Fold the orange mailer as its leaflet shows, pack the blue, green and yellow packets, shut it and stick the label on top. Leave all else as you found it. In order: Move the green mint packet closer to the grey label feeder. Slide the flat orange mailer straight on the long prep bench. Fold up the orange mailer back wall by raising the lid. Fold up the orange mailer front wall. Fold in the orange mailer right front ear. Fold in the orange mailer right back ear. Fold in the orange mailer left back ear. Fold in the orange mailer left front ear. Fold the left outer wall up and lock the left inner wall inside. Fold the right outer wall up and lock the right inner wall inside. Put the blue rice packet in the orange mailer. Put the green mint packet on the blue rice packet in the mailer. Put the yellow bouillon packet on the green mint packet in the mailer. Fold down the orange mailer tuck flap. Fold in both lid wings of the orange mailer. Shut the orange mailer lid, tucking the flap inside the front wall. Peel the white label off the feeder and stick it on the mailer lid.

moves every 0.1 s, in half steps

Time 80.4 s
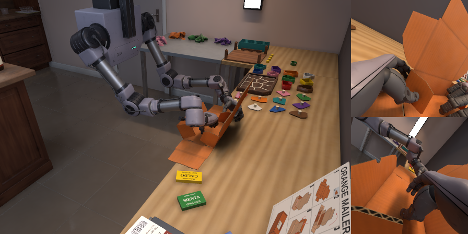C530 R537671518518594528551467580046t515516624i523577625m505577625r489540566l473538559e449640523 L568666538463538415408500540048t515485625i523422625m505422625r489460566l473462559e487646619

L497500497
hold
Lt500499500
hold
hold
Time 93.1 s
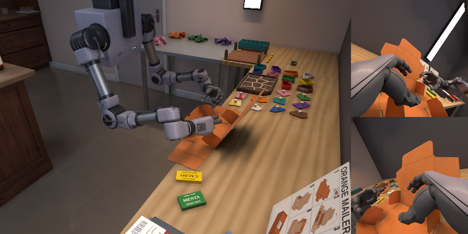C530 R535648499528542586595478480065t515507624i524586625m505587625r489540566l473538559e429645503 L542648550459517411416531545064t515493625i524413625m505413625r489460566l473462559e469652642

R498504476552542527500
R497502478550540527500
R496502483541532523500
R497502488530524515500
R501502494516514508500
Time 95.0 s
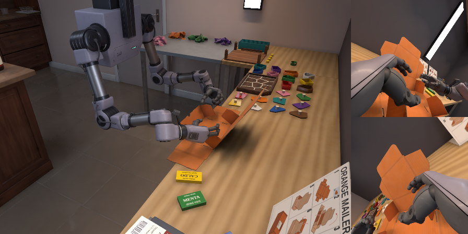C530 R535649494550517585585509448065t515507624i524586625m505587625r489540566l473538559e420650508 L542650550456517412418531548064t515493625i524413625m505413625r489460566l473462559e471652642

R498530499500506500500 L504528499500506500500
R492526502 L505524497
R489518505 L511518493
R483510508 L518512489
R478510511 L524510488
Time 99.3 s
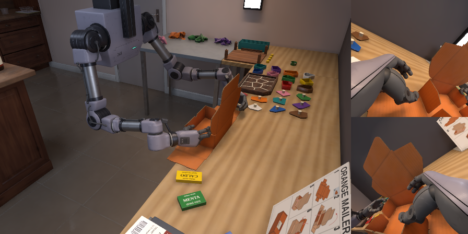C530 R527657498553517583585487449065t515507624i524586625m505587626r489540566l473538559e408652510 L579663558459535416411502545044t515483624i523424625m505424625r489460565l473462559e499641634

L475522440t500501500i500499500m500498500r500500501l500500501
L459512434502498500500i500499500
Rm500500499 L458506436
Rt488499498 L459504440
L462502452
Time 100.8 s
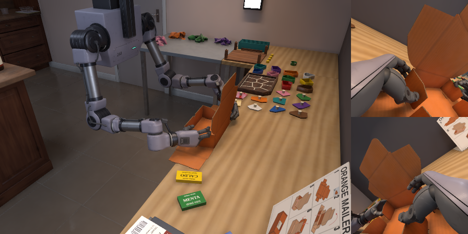C530 R526657498552517584585488449065t515506625i524586625m505586626r489540566l473538559e408652510 L564666544460537416410500543048t515485625i523422625m505422626r489460566l473462560e485648625

Rr500500501 L531500579
L523502571
L517502553
Rt488500498 L509502531
L503500514
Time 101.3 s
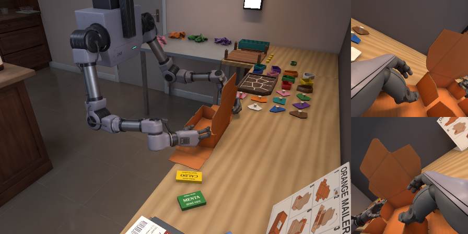C530 R526657498552517584585488449065t515507624i524586625m505586626r489540566l473538559e408652510 L570666558460537416410500543046t515484625i523422625m505422625r489460566l473462560e490645637

hold
hold
Rm500501499
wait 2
Lt500503500i500496501m500498500r500500501
Rr500500499 Lt500512501i501490502m500491501r500502513l500502505
Lt500518501i502480501m500483502r500489539l500499526
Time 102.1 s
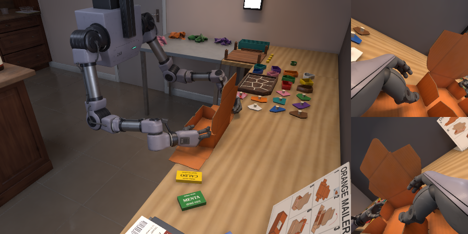C530 R526657498552517584585488449064t515507624i524586625m505586625r489540566l473538559e408652510 L570666559460537416410500544054t515488625i524418627m505420626r489461570l473463561e490645637

Rm500501501 Lt500520499i502480499m500481502r497453553l496475546
Rt488499499 Lt500517497m500483500r495436540l489445540
Rm500501501 Li501492498m500487498r496453517l488442517
Lr498479500l492464499
Rr500500501 Lr499489498l497485496
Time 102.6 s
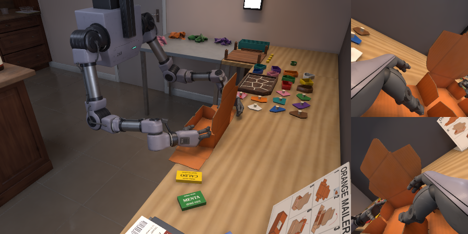C530 R526657498552517584585488449065t515507624i524586625m505587626r489540566l473538559e408652510 L570666559460537416410501544096t515511623i526397625m505395626r485402624l462408607e490645637

L495502503t500495501i500501500m500501499r500495498l501507502
L484496512500500502500t500491501i500505500m500505500r500501499l502508503
L469486524499498504500t500489501i499507500m500508500r501508499l502508502
Rm500500499 L442470543495496505500t500489500i499507499m500510500r501510500
L419460559492492508500t500489500m500511500r501511500l500500499
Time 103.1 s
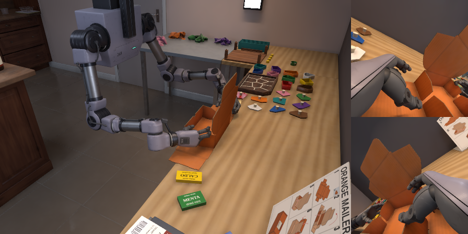C530 R526657498552517584585488449065t515506625i524586625m505587626r489540566l473538559e408652510 L564663563461536415409499542080t515500624i525406626m505402625r485404621l464416611e485647644

L402458573490490509500t500495500i500505499m500511500r501511500l500499499
L400462580488490511500t500495500i500504500m500506500r500505500l500498499
L399472584485490514500t500497500i500505500m500505500r500504500l499497498
Rr500500499 L399482586483488516500i500505500m500504500l499496498
L419502575483488516500i500501500m500501500r500502500l498493498
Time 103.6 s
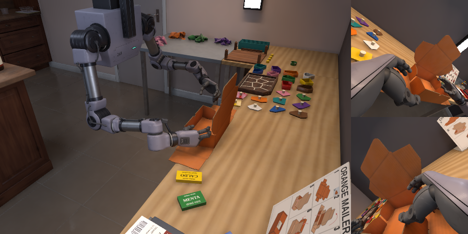C530 R526657498552517584585488449065t515507625i524586625m505587625r489540566l473538559e408652510 L540654582467523409406494533063t515492624i524413625m505414625r486414622l465419611e465636681

Rt488500498 L446518558485488514500t500493500i500502500m500502500
L462526548486490512500t500499500i500501500m500501500l499497498
Rm500500501r500500501 L468536547487488513500t500496500i500504500m500502500l500499499
L481566550485484516500t500503500i500501500m500501500l501504500
L499594546482482519500l499498499
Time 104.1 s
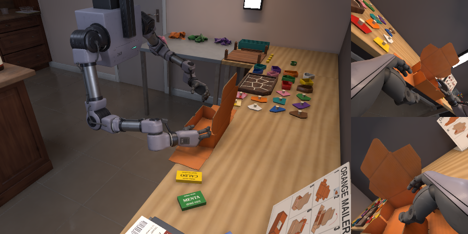C530 R526657498552517584585488449064t515507624i524586625m505587626r489540566l473538559e408652510 L531662595476508403404486523057t515488624i524417626m505416625r486415622l465419611e463622696

Rt488499499 L523604525483486514500l499496498
L539596501486490512500l499494498
L549572474494494508500l499495498
L548544462
L546516462
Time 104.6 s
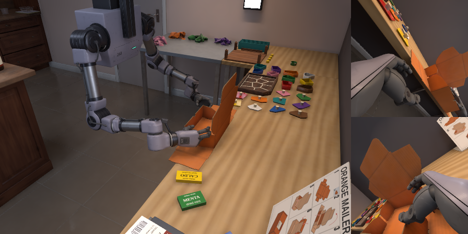C530 R526657498552517584585488449065t515507625i524586625m505587626r489540566l473538559e408652510 L540682594484496401404480517060t515491624i524416625m505416625r486415622l465419611e461640677

L539496466
L527472475
Rm500500499 L514452482500500498500
L506440490502504491500
L501438494504508481500
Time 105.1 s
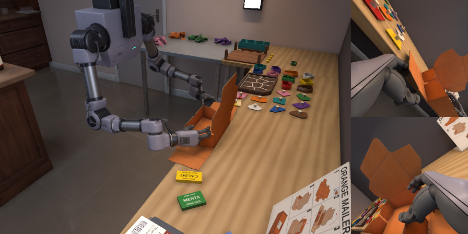C530 R526657498552517584585488449064t515507625i524586625m505586625r489540566l473538559e408652510 L547674587483497402403481518060t515491624i524416625m505416625r486415622l465419611e464642673

L499448494504514464500
L498462492505520453500
L502468489505524445500
L502470489507526445500
L501472485507526445500
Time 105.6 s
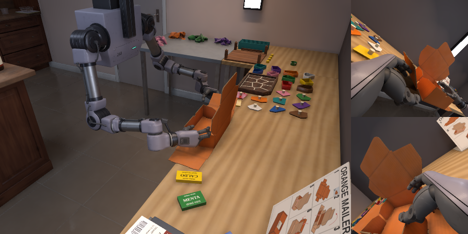C530 R526657498552518584585488449065t515507625i524586625m505586625r489540566l473538559e408652510 L547664585468512406408519534060t515491624i524415625m505416625r486415622l465419611e472640674

Rm500500501 L502474483507524445500
L501472479507524445500
L501474477507526445500
L500474475507526443500
L500474473507526445500
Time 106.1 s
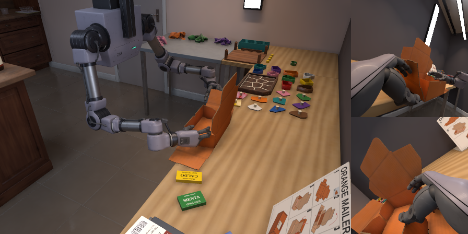C530 R526657498552517584585488449065t515507625i524586625m505587626r489540566l473538559e408652510 L547659579460536416436555554060t515491624i524416625m505416625r486415622l465419611e481640668

Rt489500498 L499474471507524445500
L499476469507524445500
L496478468507524445500
L496480466507526445500
L495480464507526445500
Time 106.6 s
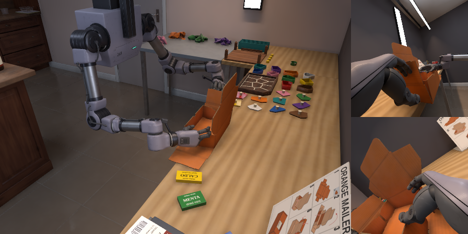C530 R526657498552517584585488449064t515508624i524586625m505587626r489540566l473538559e408652510 L547654572467560427482572567059t515491624i524417625m505416625r486415622l465419611e489641658

Rm500500499 L495482462506524447500
L490488459505522453500i500498500
L487496456505518462500
L483510455505512478500
Rt488499499 L477522456506506490500
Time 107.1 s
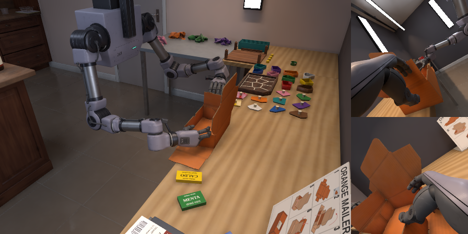C530 R526657498552517584585488449064t515508624i524586625m505586625r489540566l473538559e408652510 L546652561480573435521568570060t515491624i524415625m505416625r486415622l465419611e491644644

L476528459511502495500
Rt488499499 L477528462521500493500
Rm500501501 L480522470531500491500
L486514477536500489500
L490512486538500489500
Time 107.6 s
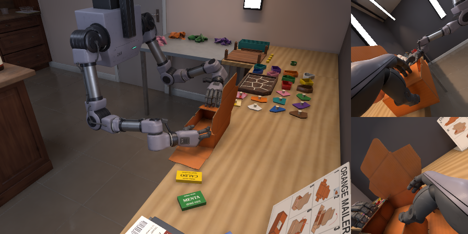C530 R526657498552517584585488449065t515507624i524586625m505587625r489540566l473538559e408652510 L541658553485585450526552581060t515491624i524415625m505417625r486415622l465419611e487647629

L494514493538500489500i500501500
Rt489499499 L496516499531500491500m500498501
L496514501521500495500
hold
L497508503506500501500
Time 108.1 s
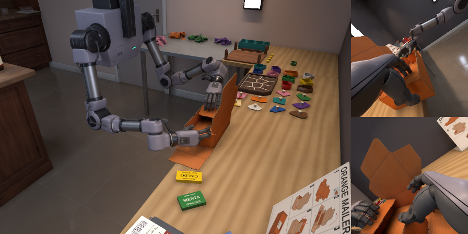C530 R526657498552517584585488449066t515506625i524586625m505587626r489540566l473538559e408652510 L541660552491595469529532590061t515491624i524416625m505414625r486415622l465419611e485647617

hold
Lm500501501
Rm500500499 Lt500498500i500502500m500500501r500502500l499495498
Rt489501498 L496510501506500499500t500495500i500505500m500501500r500505500l499498498
L498516499510502498500m500500499
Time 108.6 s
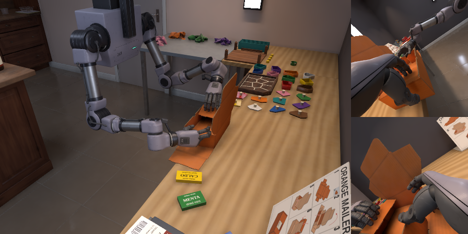C530 R526657498552517584585488449065t515506624i524586625m505587625r489540566l473538559e408652510 L541660552491595471529531591059t515489624i524417625m505413626r486417622l464417611e485647616

Rt489501499 L497526495516506496500t500496500i500499500r500505500
L499536494519510495500t500496500i500498500r500500501l500502499
L496542493523510492500t500496500r500499500l501505500
Rm500500501 L496542493523510492500t500496500l501506500
R497516503 L499538494521510493500t500496500l501506500
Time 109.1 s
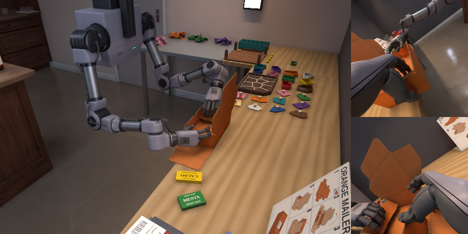C530 R526657498552517584585488449065t515507625i524586625m505587625r489540566l473538559e408652510 L541668551495599486537515592053t515483625i524416625m505414625r486417622l465421609e483645605

L500532498515510494500r500501500l501505500
L501520504509508496500t500497500l500501500
L499512506t500497500
L502506508502502500500t500497500
L502502508t500497500
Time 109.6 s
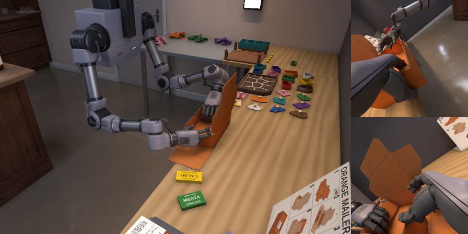C530 R526657498552517584585488449065t515507625i524586625m505587626r489540566l473538559e408652510 L541673551497600493543507590048t515478625i524416625m505414625r486417622l466424609e483644601

Rt489501498 L502500508t500497500
Rm500500499 L500500510t500497500
L502500510t500497500
L502500510t500497500
L502500510t500497500
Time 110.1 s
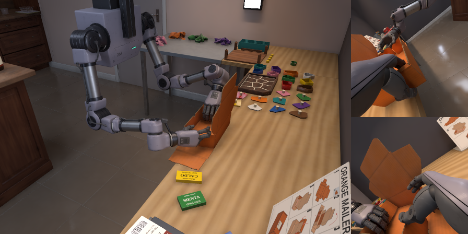C530 R526657498552517584585488449064t515507624i524586625m505586625r489540566l473538559e408652510 L542673552497600493543507590044t515474625i524416625m505414625r486417622l466423609e484644603

Lt500497500
L502502508t500497500
Rt488500499 L501500506499502502500t500497500
Rr500500499 Lt499497500
Rm500500501 L499500504498502500500
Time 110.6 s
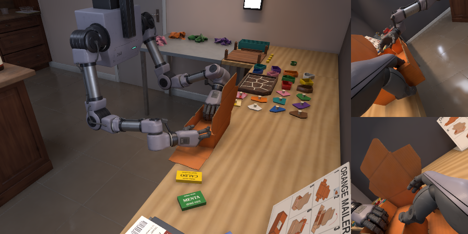C530 R526657498552517584585488449064t515507624i524586625m505586625r489540566l473538559e408652510 L543672553496600493544508589039t515469625i524416625m505414625r486417622l465422609e485644604

L499502504498502500500t500498500
Lt500498500
Rr500500501 L501500504499502502500t500497500
hold
Lt500497500
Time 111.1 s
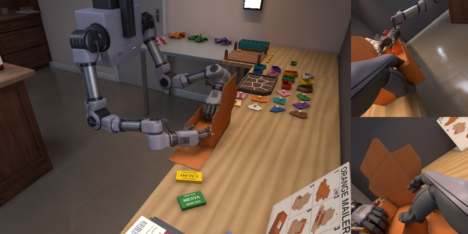C530 R526657498552517584585488449065t515507624i524586625m505587626r489540566l473538559e408652510 L543672553495600491546510588036t515466625i524416625m505414625r486417622l466422609e486644605

L499502504t500497500
hold
L499500506501498498500t500497500
Lt500497500
Rt488501499 L499500504504498499500t500497500
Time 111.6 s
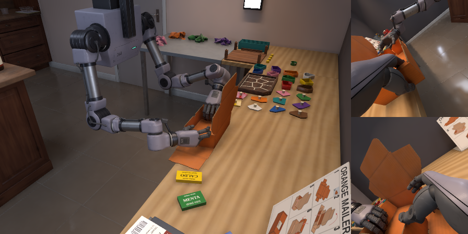C530 R526657498552517584585488449065t515507624i524586625m505587626r489540566l473538559e408652510 L543672554496600492545509589032t515461625i524416625m505414625r486417622l465422609e486644605

Rm500500499 Lt500497500
L501500504502498500500t500496500
Lt500498499l500498500
Lt502485494i499508499m500504500r500502500
Lt503474488i499515499m500508500r500504500
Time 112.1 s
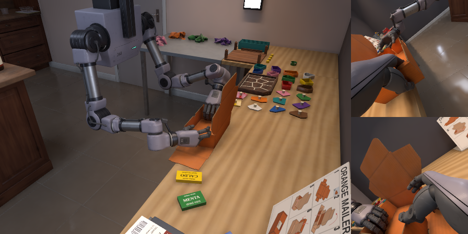C530 R526657498552517584585488449065t515507625i524586625m505586625r489540566l473538559e408652510 L543672554497600494545507589024t515456623i524418625m505416625r486418622l465421609e486644604

Lt505468483i499519498m500510499r500505500
L496500499500500500500r500505499
Rm500500501 Lt505472486i499512498m500507499r500505499l500504500
Lt504473486m500506499r500504500l500505501
L496498493t504473487r500504500l500505501
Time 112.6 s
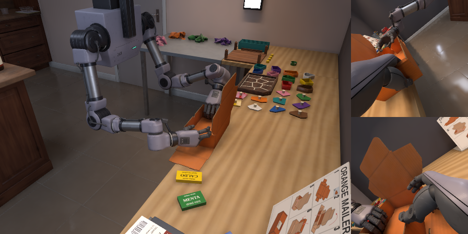C530 R526657498552517584585488449064t515508625i524586625m505587626r489540566l473538559e408652510 L543673555497600495545506589004t515448622i523429625m505428623r487425621l466422609e485644604

R497514503 Lt505473486i499510498r500503500l500504500
R496506501 Li499511497r500504500l499502500
R494494499 Lt505473485l499502500
R485472496 Lr500501500l499503500
R473452492t493498498 Lt505474485r500499500l499503500
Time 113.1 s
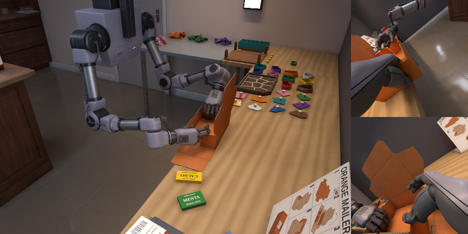C530 R524654498552518583585488449063t505509624i524586625m505587626r489540566l473538559e407652509 L543673555497600495545506589004t515445622i523426625m505427624r487428621l466425609e485644604

R457438484 Lt505476486i499513497l499503500
R445438478t508499501 Lt504476487i499518496m500507499r500505499l499502500
R450454479t510500501 Lt504477487l498502500
R466472486t509500501 Ll498502500
R485486496 Lt504475486l498502500
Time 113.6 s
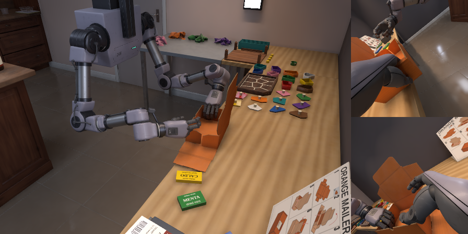C530 R514642493552518583585487449064t514507624i524586625m505587626r489540566l473538559e394649500 L543672554497600494545507589003t515446622i523427625m505427624r487429621l467427609e485644604

Ll498502500
R500500500 Ll497502500
Ll497501500
Lt504476486l497500500
Lt504477487i499516496l497500500
Lt502489495i500508498m500503499r500502500l499500500
